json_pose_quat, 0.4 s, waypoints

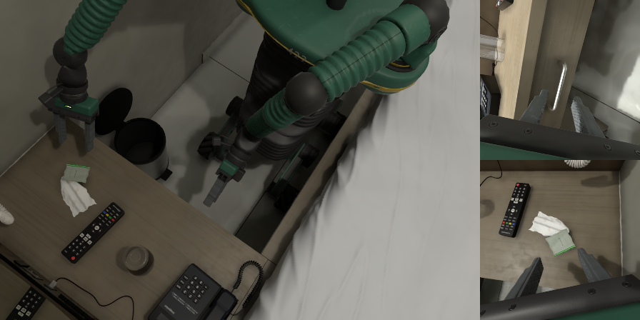R 666 -370 244, 43 15 -89, 32 -95 0, 65. L 535 -2 81, 80 2 -60, -60 -1 -80, 45. Base. Camera 832 142 1192, -38 -12 -92, -56 82 13
{"right": {"position": [0.666, -0.370, 0.244], "rotation": [0.038, -0.959, -0.160, -0.232], "gripper": 0.065}, "left": {"position": [0.535, -0.002, 0.081], "rotation": [0.320, -0.639, 0.626, -0.312], "gripper": 0.045}, "base": [0.000, 0.000, 0.000]}

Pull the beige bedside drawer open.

{"right": {"position": [0.666, -0.369, 0.244]}, "left": {"position": [0.544, -0.001, 0.075], "rotation": [0.319, -0.638, 0.628, -0.312], "gripper": 0.043}}
